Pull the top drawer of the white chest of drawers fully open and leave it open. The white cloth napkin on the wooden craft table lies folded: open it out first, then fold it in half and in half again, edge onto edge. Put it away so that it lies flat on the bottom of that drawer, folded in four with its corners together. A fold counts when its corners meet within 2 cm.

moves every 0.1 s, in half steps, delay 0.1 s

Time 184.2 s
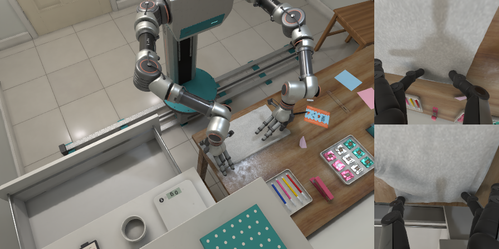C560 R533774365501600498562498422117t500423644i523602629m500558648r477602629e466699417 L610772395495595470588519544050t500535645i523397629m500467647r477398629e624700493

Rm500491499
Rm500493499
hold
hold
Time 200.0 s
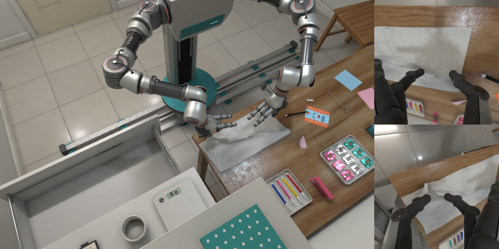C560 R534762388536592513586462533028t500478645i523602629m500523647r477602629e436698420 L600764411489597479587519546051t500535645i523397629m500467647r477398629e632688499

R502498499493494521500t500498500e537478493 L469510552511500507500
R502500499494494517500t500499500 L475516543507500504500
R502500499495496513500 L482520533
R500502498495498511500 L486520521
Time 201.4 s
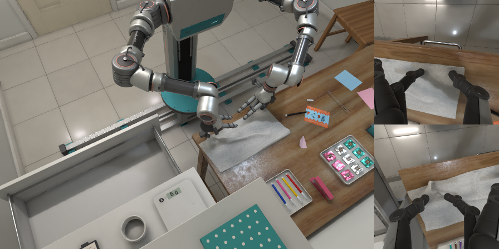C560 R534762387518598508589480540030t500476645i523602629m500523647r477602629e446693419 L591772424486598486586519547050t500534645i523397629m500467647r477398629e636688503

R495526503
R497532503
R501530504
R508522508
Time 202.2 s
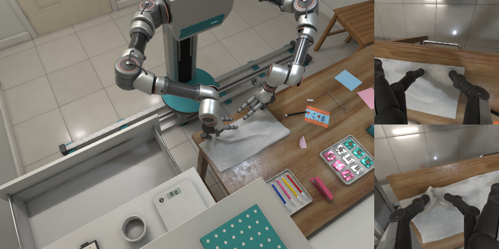C560 R537771390518598508589480540030t500476645i523602629m500523647r477602629e448697418 L591772424486598486586519547050t500534645i523397629m500467647r477398629e636688503

R519508507
R513510505
R507512504
R502508500 Lt500501501
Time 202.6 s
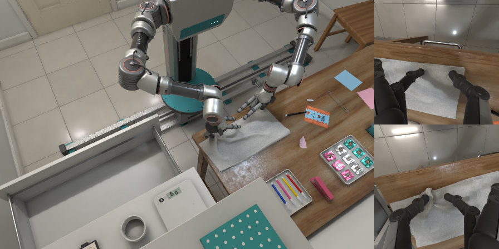C560 R540772391518598508589480540029t500476645i523602629m500523647r477602629e451697418 L591772424486598486586519547050t500535645i523397629m500467647r477398629e636689503

hold
hold
R491506494t500498501
R481506487
R474506481
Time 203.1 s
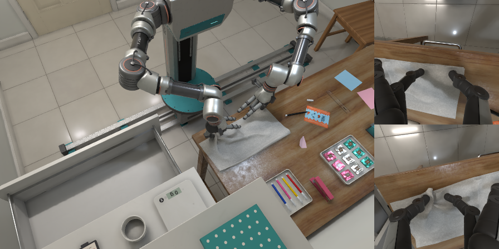C560 R540773391518598508589480540028t500477644i523602629m500523647r477602629e451698418 L591772424486598486586519547050t500534645i523397629m500467647r477398629e636689503

R472504479t500496502
R470504478t500495502 Lt500502500
R472504481t500494502
R475504484t500493502
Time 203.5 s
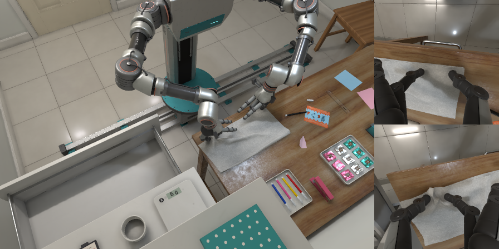C560 R534773387518598508589480540027t500478644i523602629m500523647r477602629e447698418 L591772424486598486586519547050t500534645i523397629m500467647r477398629e636689503

R479504485
R486504490t500493502
R493506496t500493502
hold
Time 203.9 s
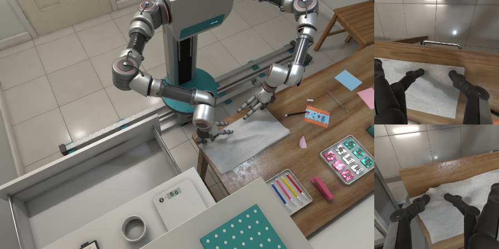C560 R530772384518598508589480540028t500477645i523602629m500523647r477602629e445699418 L591772424486598486586519547050t500534645i523397629m500467647r477398629e636689503

Rt500493502
R497506497
R491506494t500492501 Lt500502501
R486506488
R483506485t500492501e496494501
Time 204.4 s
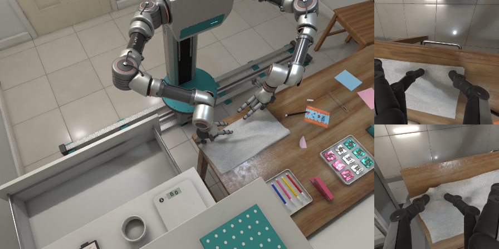C560 R530772384518598508589480540029t500476645i523602629m500523647r477602629e444699418 L591772424486598486586519547050t500534645i523397629m500467647r477398629e636689503

R483506485e496494501 Lt500503500
Re496500501
R495504497
R498490500
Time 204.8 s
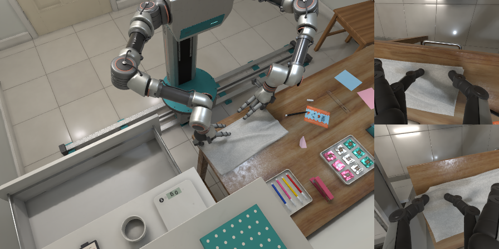C560 R527772382518598508589480540030t500475645i523602629m500523647r477602629e444698419 L591772424486598486586519547049t500533645i523397629m500467647r477398629e636689503

R502474500
R512460503 Lt500504501
R523456506t500503500
R527460507t500505499
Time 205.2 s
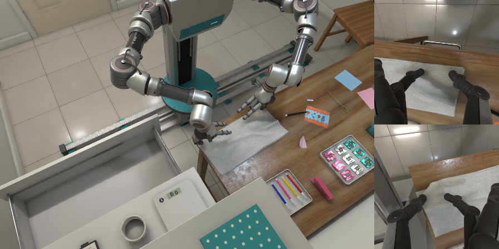C560 R528767382518598508589480540036t500469646i523602629m500523647r477602629e444696419 L591772424486598486586519547050t500534645i523397629m500467647r477398629e636689503

R523470506t500506499
R514482503
hold
hold
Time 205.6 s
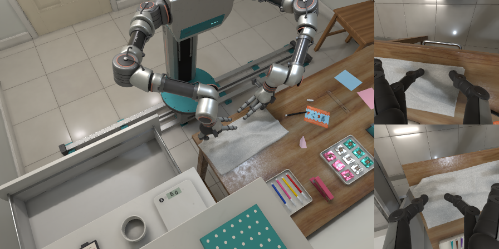C560 R533760384518598508589480540031t500474645i523602629m500523647r477602629e447693419 L591772424486598486586519547050t500535645i523397629m500467647r477398629e636689503

hold
R498518508499494506500
R496532517495490513500
R497536522492490515500
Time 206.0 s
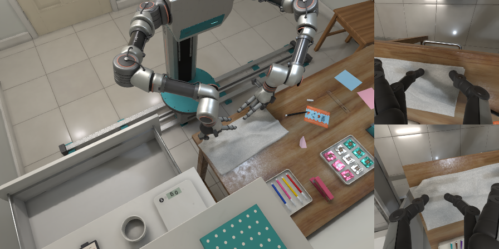C560 R532763385515599507589483543030t500475645i523602629m500523647r477602629e447693419 L591772424486598486586519547051t500535645i523397629m500467647r477398629e636689503

R497534520493490513500e511498499
R496530517495490511500
R497524512496494509500
R498520508
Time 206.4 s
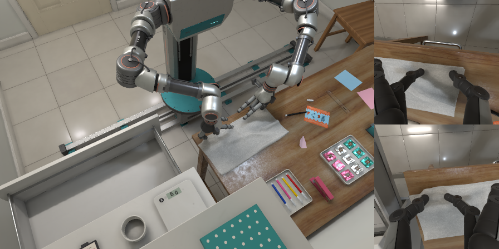C560 R531770389506600503587494550030t500475645i523602629m500523647r477602629e450694418 L591772424486598486586519547051t500535645i523397629m500467647r477398629e636689503

R500518502
R500518500 Lt500502500
R502518500500498500500
hold
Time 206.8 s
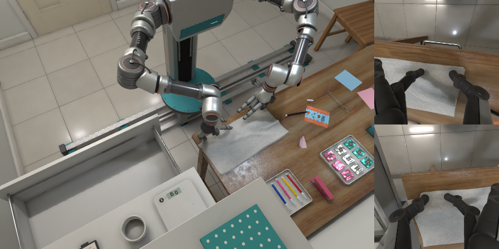C560 R531773389504600502586495550030t500475645i523602629m500523647r477602629e450695418 L591772424486598486586519547051t500535645i523397629m500467647r477398629e636689503

R500508500
hold
hold
R504508501t500502501m500496500
R508508502t500504501m500494500
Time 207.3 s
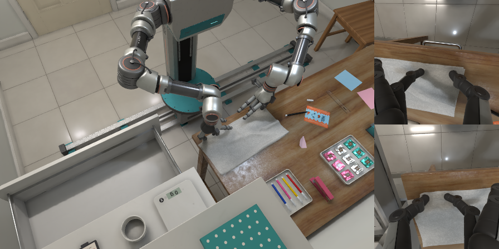C560 R531774389504600502586496551030t500476645i523602629m500523647r477602629e451696418 L591772424486598486586519547051t500535645i523397629m500467647r477398629e636689503

R507508504
R507508504t500505500m500494500
R507508504t500505500m500494500 Lt500502501
R507508504t500505500m500494500
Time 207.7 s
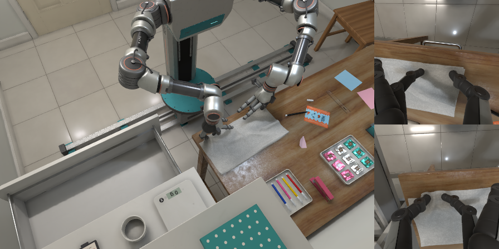C560 R533773390504600502586496551019t500479645i523602629m500517647r477602629e452696418 L591772424486598486586519547051t500535645i523397629m500467647r477398629e636689503

R507508504t500505500m500494500
R507508504t500504500m500494499
R507508504t500504500m500494499
R507508504t500504501m500494500
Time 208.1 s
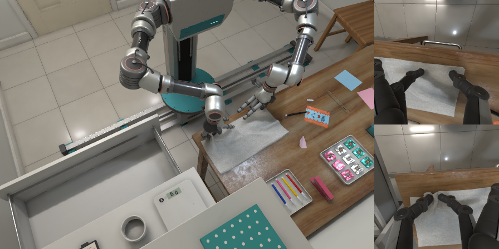C560 R534774391504600502586496551007t500485644i523602629m500510647r477602629e453696418 L591772424486598486586519547050t500535645i523397629m500467647r477398629e636689503

Lt500502500
Rt500504501m500495500
R502508500t500498500m500494499
Rt500501500m500497499
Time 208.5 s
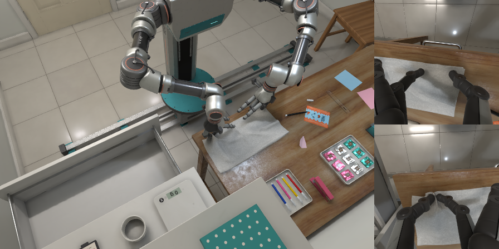C560 R535774391504600502586496551000t500488645i523602629m500506647r477602629e453696418 L591772424486598486586519547050t500535645i523397629m500467647r477398629e636689503

Rt500514493i500497502m500478487r500497502
Rt500528485i500494505m500462471r500494505
Rt500536476i500494505m500453455r500494505
Rt500535477i500494505m500453456r500494505 Lt500501501
Ri500494505r500494505
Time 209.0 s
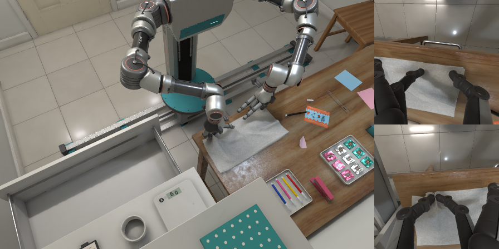C560 R535774392504600502586495551000t500488644i523598633m500504646r477598633e453696418 L591772424486598486586519547050t500535645i523397629m500467647r477398629e636689503

Ri500493505r500493505
Ri500493504r500493504
Ri500494504r500494504
Ri500493504r500493504 Lt500502500
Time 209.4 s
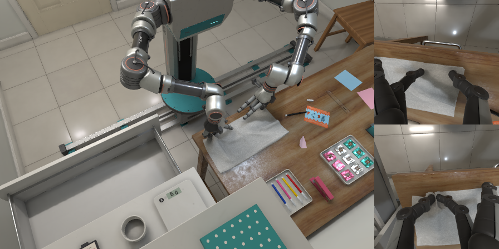C560 R535774392504600502586495551000t500489644i523590639m500505646r477590639e453696418 L591772424486598486586519547050t500534645i523397629m500467647r477398629e636689503

Ri500493504r500493504
Ri500495503
R500502500i500496502r500496502
R500488498i500497501r500496502
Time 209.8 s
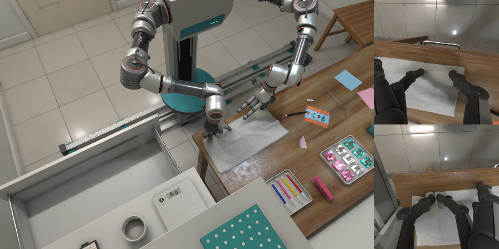C560 R535774392504600502586495551000t500489644i523583643m500505646r477583643e453696418 L591772424486598486586519547050t500535645i523397629m500467647r477398629e636689503

R503470497498500500500
R505456495492500498500i500498501e497470503
R507454498488502497500i500498501r500498501
R507462498488502497500
